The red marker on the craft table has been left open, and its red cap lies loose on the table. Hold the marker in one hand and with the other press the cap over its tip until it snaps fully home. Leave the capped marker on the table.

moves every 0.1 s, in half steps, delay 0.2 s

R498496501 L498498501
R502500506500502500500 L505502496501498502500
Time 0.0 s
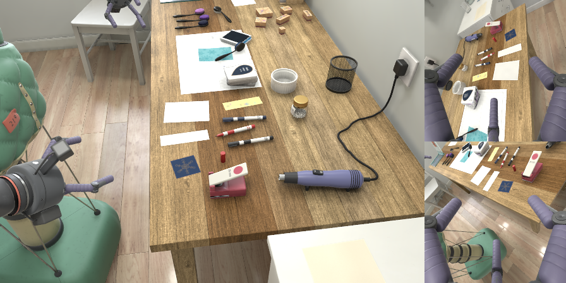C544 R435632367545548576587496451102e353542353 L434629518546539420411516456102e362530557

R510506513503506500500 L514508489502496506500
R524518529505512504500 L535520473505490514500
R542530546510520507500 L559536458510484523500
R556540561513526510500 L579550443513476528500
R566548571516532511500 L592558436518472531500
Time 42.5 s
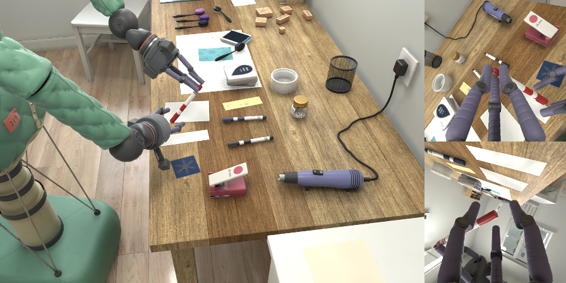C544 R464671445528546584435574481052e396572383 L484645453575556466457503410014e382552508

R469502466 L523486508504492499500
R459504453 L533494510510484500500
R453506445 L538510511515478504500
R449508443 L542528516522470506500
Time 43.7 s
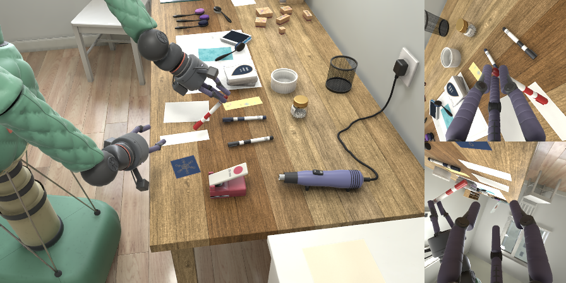C544 R452673430528546584435574481052e389570372 L502661459568573510488525404014e403560493

L563616520
L545606516
R498496501 L528592511
L515568506
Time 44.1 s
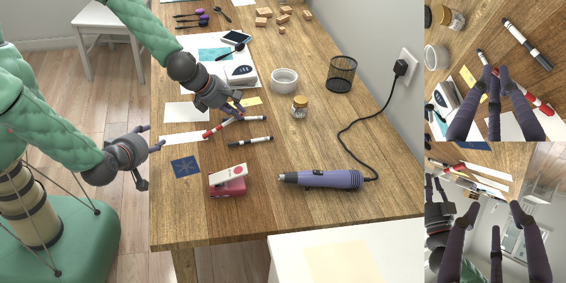C544 R452673430528546584435574481052e389570372 L513679462561577516490528405015e411581487

L506546505
L501524504
L498510504
hold
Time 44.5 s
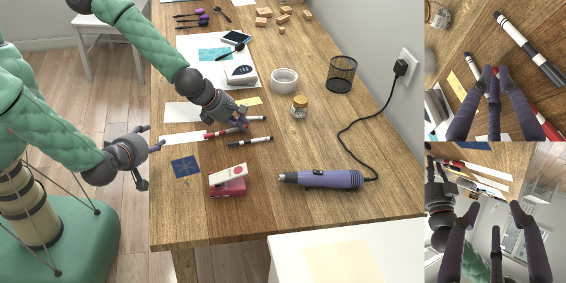C544 R452673430528546584435574481052e389570372 L516690462562577516490528405015e412595486

L497500502
hold
hold
hold
hold
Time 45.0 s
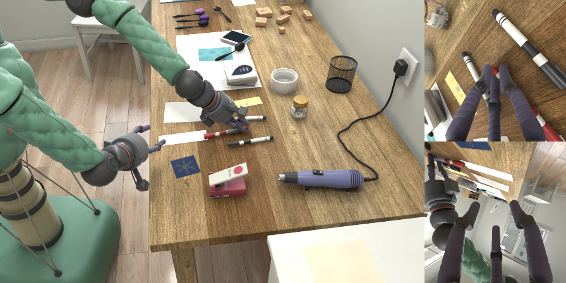C544 R452673430528546584435574481052e389570372 L516691463562577516490528405014e412597486

L497498502500500500512
hold
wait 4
L494492502
L491478502
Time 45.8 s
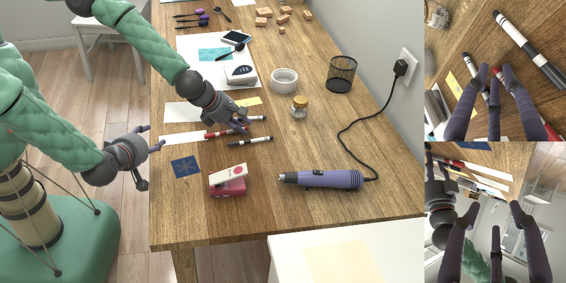C544 R452673430528546584435574481052e389570372 L516691463562577516490528405026e412597485

L484456502497502500500
L468426504492508496500e500404533
L453404511484514492500e495368556
L434398515476520491500e486348578
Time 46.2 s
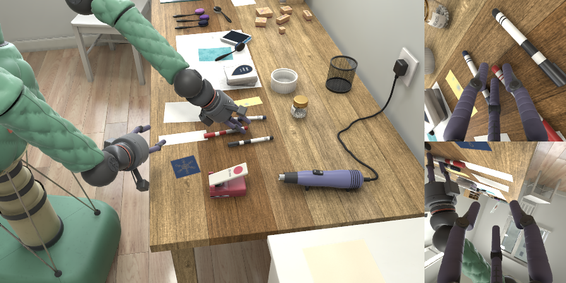C544 R452673430528546584435574481052e389570372 L516690463562577516490528405027e412594486

L428406517473524490533e475362584
L434424515475522494500
L450448510482516496500
L469470506
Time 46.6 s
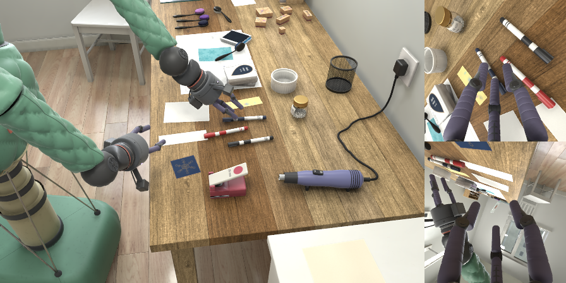C544 R452673430528546584435574481052e389570372 L508675464567574503483519403027e410572496

hold
hold
L496496501498502501500
L497496502
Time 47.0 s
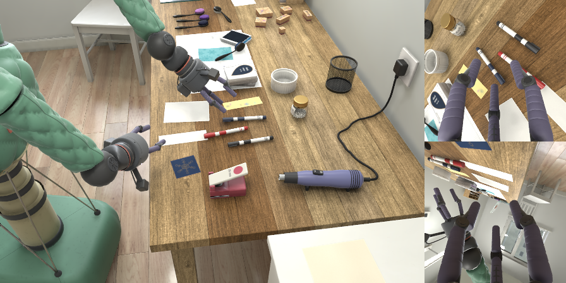C544 R452673430528546584435574481052e389570372 L502669465568573493476513404060e406564502

hold
hold
hold
hold
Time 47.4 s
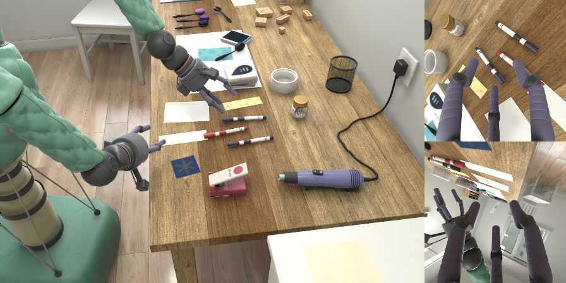C544 R452673430528546584435574481052e389570372 L502669465568573492476512404060e406563503

hold
hold
hold
hold
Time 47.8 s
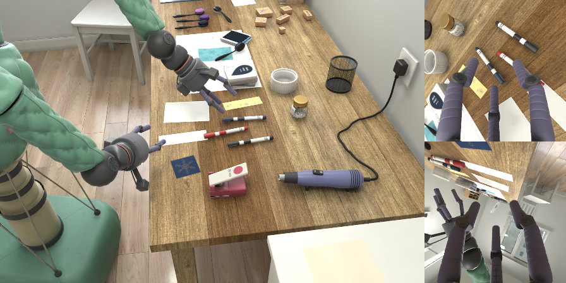C544 R452673430528546584435574481052e389570372 L502669465568573492476512404060e406563503

hold
hold
hold
hold
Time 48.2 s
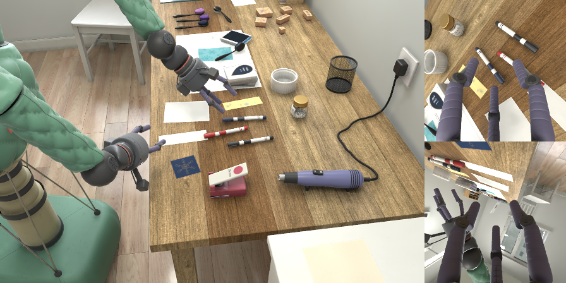C544 R452673430528546584435574481052e389570372 L502669465568573492476512404060e406563503

done
